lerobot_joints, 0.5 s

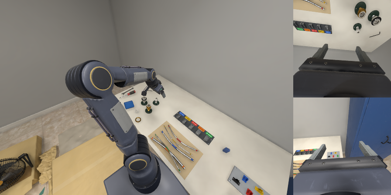R joints 22 -51 -13 111 20 54 124, 246 -391 568, 93 -3 -37, 0 -100 9, 110. L joints -24 -7 -54 110 -12 38 -25, 395 448 319, 49 4 -87, -10 100 -1, 92. Torso joints 582. Base. Head 55 45. Camera 17 67 799, 41 58 -71, 82 -58 0
{"right_j1.pos": 22.1, "right_j2.pos": -51.0, "right_j3.pos": -13.3, "right_j4.pos": 111.5, "right_j5.pos": 19.6, "right_j6.pos": 54.3, "right_j7.pos": 124.4, "right_grip.pos": 100, "left_j1.pos": -23.9, "left_j2.pos": -7.1, "left_j3.pos": -54.2, "left_j4.pos": 110.1, "left_j5.pos": -12.0, "left_j6.pos": 37.8, "left_j7.pos": -24.6, "left_grip.pos": 84, "t1.pos": 582.3, "forward.pos": 0.0, "left.pos": 0.0, "turn_left.pos": 0.0, "pan.pos": 54.8, "tilt.pos": 45.0}

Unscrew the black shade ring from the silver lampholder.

{"right_j1.pos": 22.2, "right_j2.pos": -51.0, "right_j3.pos": -13.2, "right_j4.pos": 111.6, "right_j5.pos": 19.6, "right_j6.pos": 54.2, "right_j7.pos": 124.4, "right_grip.pos": 100, "left_j1.pos": -2.6, "left_j2.pos": 14.9, "left_j3.pos": -52.9, "left_j4.pos": 100.5, "left_j5.pos": 11.4, "left_j6.pos": 34.2, "left_j7.pos": -88.3, "left_grip.pos": 84, "t1.pos": 582.7, "forward.pos": 0.0, "left.pos": 0.0, "turn_left.pos": 0.0, "pan.pos": 54.7, "tilt.pos": 45.0}
